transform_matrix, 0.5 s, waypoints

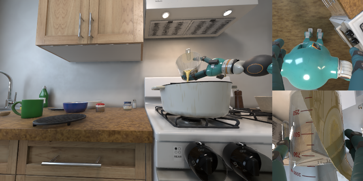R 326 -629 270, 94 -25 25, 33 39 -86, 107, tips 0 -62 149, 12 61 149, -12 63 148. L 300 -49 402, 0 0 -100, 0 -100 0, 126, tips 0 75 145, 12 -74 147, -12 -74 147. Camera 164 -60 106, 74 -67 7, -67 -74 0
right matrix: -0.118 0.330 0.937 0.326 -0.887 0.389 -0.249 -0.629 -0.446 -0.860 0.247 0.270; gripper: 0.107; thumb: 0.000 -0.062 0.149; index: 0.012 0.061 0.149; middle: -0.012 0.063 0.148
left matrix: 1.000 0.000 0.000 0.300 0.000 -1.000 0.000 -0.049 0.000 0.000 -1.000 0.402; gripper: 0.126; thumb: 0.000 0.075 0.145; index: 0.012 -0.074 0.147; middle: -0.012 -0.074 0.147

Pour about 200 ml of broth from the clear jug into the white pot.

right matrix: -0.111 0.343 0.933 0.326 -0.909 0.343 -0.235 -0.627 -0.401 -0.874 0.274 0.274; gripper: 0.093; thumb: 0.000 -0.034 0.150; index: 0.012 0.039 0.152; middle: -0.012 0.044 0.151
left matrix: 1.000 0.000 0.000 0.300 0.000 -1.000 -0.001 -0.049 0.000 0.001 -1.000 0.403
